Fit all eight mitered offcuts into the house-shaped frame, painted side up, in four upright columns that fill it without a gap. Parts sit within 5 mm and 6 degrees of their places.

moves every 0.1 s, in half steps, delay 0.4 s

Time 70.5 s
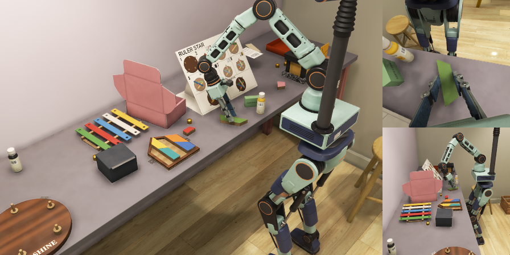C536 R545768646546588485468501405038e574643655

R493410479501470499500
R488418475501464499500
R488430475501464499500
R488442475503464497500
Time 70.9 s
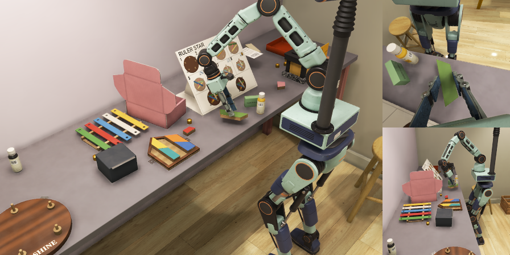C536 R544755645546588487472500404038e580636650

R488448475503462500500
R486452475503462500500e505488480
R486456475503464500500
R484460476503462500500
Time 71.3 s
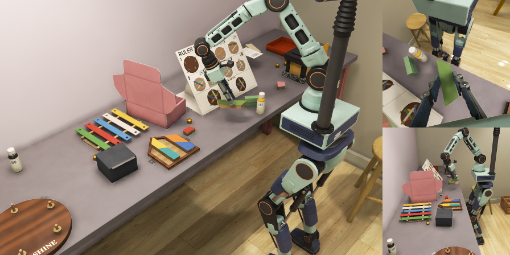C536 R542738640548588500498502400038e583630643

R483460475503462500500
R483462475501464501500
R483464475501464501500
R480466475501462501500
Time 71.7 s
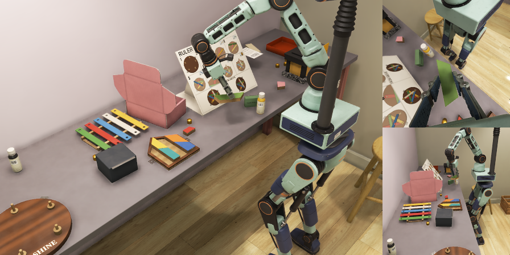C536 R539728635546588516526504404038e585628638

R477468475503462500500
R476470476503464500500
R474472478501464501500
R473472479500464503500
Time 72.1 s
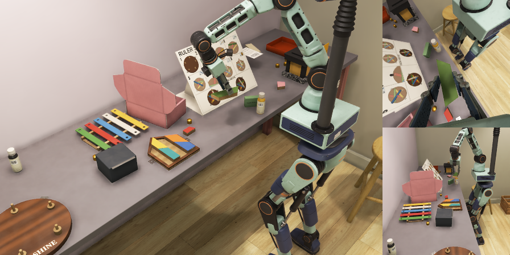C536 R535719629539588529552505415038e586626633

R471474478501462501500
R469476478503462503500
R466476478501464504500
R464476476500464503500
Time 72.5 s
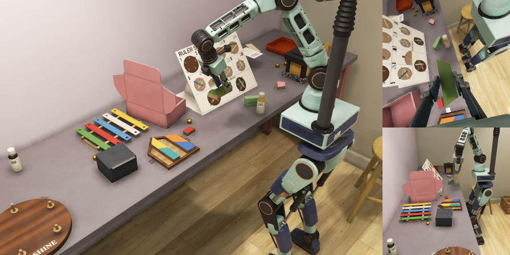C536 R530713625530587538571506430038e586625630

R463476478501462501500
R459480479503462503500
R459480479501464504500
R456482479500464503500
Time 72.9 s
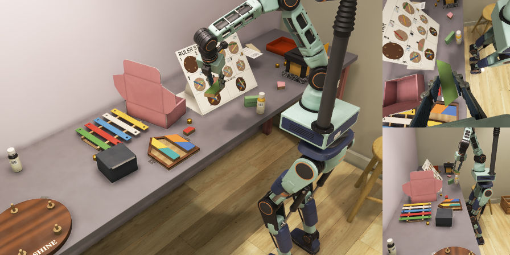C536 R523708620517587546588508453038e587625627

R453482479500462503500
R452484481500462503500
R452486481500464503500
R449486481499464504500
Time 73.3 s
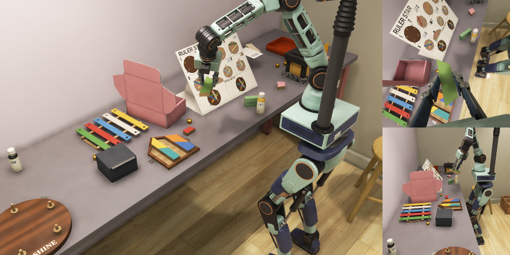C536 R513703615500587550598510482038e586625625

R446488481499462504500
R447490482500462503500e490508513
R445494482500464503500
R442498482499464504500
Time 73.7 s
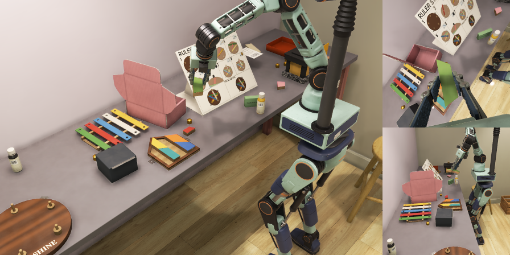C536 R502699611486587547599511510038e585625625

R440500481499462504500
R442508482499462504500
R440522484499464504500
R445548485499466504500
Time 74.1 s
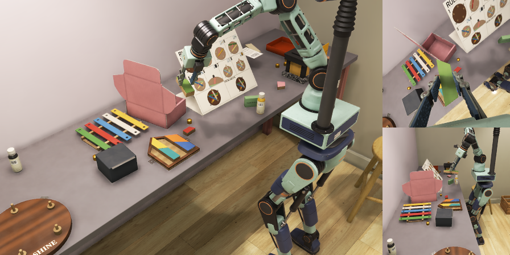C536 R490698607472587541592512537038e582628627

R455574486497472503500
R472592492499482501500
R487604496499492501500
R497608497e472530509
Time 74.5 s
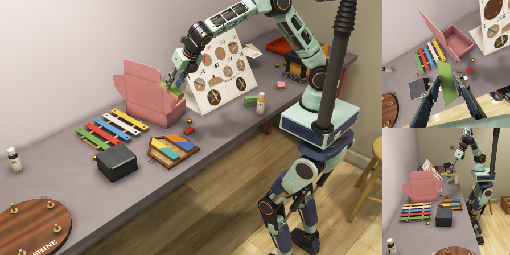C536 R477701603460586531578514561038e577632630

R500610500
R501608501
R501606499
R501594499
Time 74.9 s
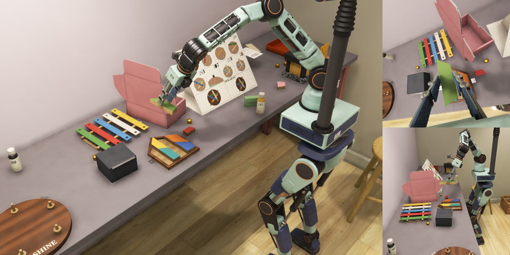C536 R471722602456586525570515569038e570638632

R501576499
R501554501
R500536500e484520504
R500522500
